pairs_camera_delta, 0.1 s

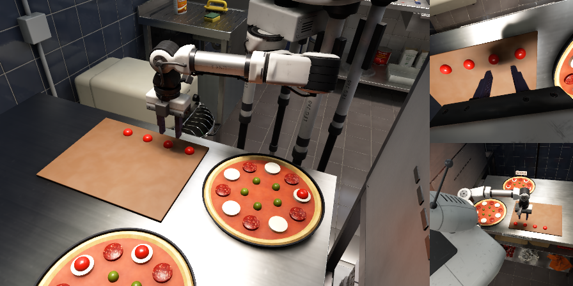R -128 -34 884, -4 78 62, 94 25 -25, 41. Base. Camera 614, 4 -78 -63

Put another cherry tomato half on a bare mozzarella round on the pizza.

position x=-50 y=-17 z=+19 rotation rx=+0.1 ry=-0.4 rz=+0.5 | base forward=+0 left=+0 turn_left=+0.0
